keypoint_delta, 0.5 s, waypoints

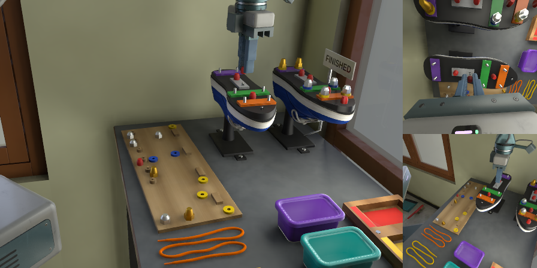R 105 252 848, 0 100 0, 43 0 -90, 12. Base. Camera 1229, 1 44 90, 100 -3 0

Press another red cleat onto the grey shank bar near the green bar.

R500507501506500489495500511 B500500500
